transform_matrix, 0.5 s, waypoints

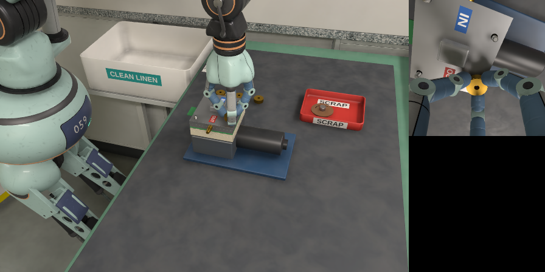R 483 -74 133, 0 0 -100, 96 -29 0, 19, tips 0 -16 146, 15 6 145, -16 11 147. Base. Camera 595 -675 603, -21 73 -66, 97 23 -6
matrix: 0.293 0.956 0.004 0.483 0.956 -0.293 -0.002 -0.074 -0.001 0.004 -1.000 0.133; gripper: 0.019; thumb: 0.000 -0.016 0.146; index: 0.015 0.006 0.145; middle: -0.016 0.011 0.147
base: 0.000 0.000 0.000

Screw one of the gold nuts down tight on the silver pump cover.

matrix: 0.978 0.206 0.006 0.483 0.206 -0.978 0.000 -0.076 0.006 0.001 -1.000 0.133; gripper: 0.004; thumb: 0.000 0.002 0.137; index: -0.009 0.003 0.133; middle: 0.005 -0.010 0.131
